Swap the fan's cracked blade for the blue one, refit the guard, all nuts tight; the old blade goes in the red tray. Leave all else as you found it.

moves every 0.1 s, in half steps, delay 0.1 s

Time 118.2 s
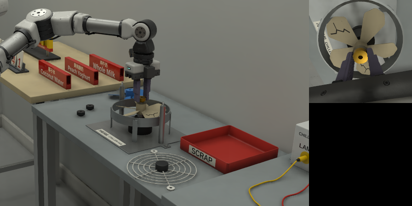C519 R493640655500600500565500576027e407584678

R501498502500478500500
hold
hold
hold
R499500498500544500500e504516505
R499500498500586500500
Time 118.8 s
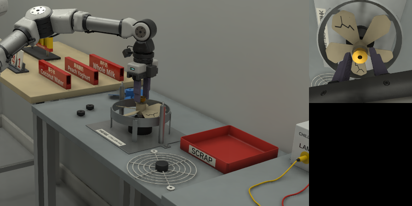C519 R493639655500600500560500580037e407584678

R500502500500602500500
R500502500500604500500
R500502500500604500500
R500500500500602500500
R500500500502602499500
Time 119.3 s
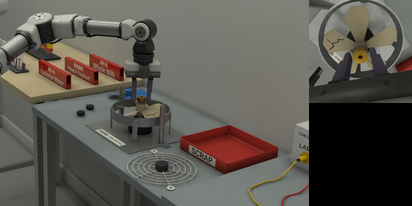C519 R493640655500600500600500497037e408590680

R500500500500604500500
R500500500500604500500
R500500500500604500500
R500500500500604500500e504526505
R500502500500602500500
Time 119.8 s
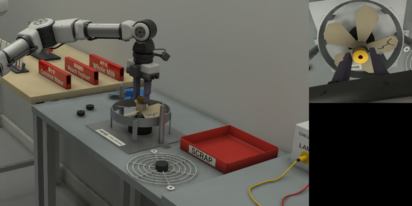C519 R493639655500600500545500411037e409595681

R500500500500602500500
R500500500500604500500
R500500500500604500500
R500500500500602500500e498490499
R500500500500602500500
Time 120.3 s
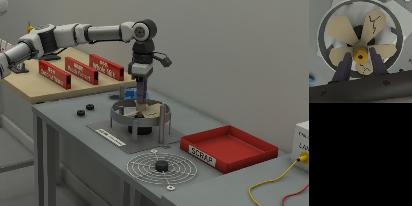C519 R493640655500600500452500412037e409597681

R500500500500604500500
R500500500500604500500
R500500500500604500500
R500500500500604500500e498486499
R500500500501602502500
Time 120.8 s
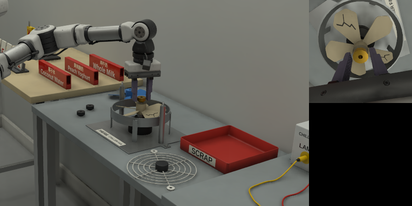C519 R493640655500600500402500481037e409598681

R500500500500602500500
R500502500500604500500
R501500502500604500500
R500498500500604500500e499482496
R500500500500604500500
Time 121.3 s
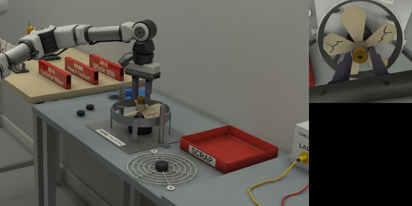C519 R493640655500600500429500570037e409598681

R498500501500602500500
R500500500500602500500
R502500499500596500500
R500500500500560500500
R500500500500522500500
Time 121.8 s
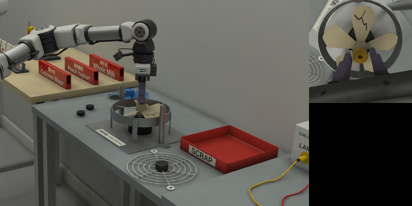C519 R493640655500600500511500599037e410599681

hold
R499500498500500500481
hold
R500500500
hold
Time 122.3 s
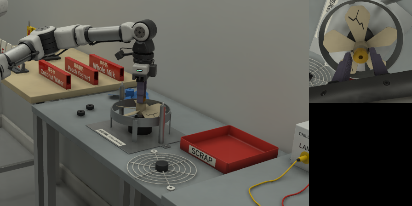C519 R493639655500600500516500599029e410599681

hold
hold
R500500500500492500500
R500500500500456500500
R500500500500416500500
R500500500500396500500
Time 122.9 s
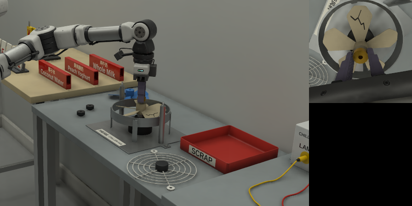C519 R493639655500600500493500600029e409598681

R500500500500392500500
R500500500500392500500
R500500500500392500500
R501500502500392500500
R501500502500392500500
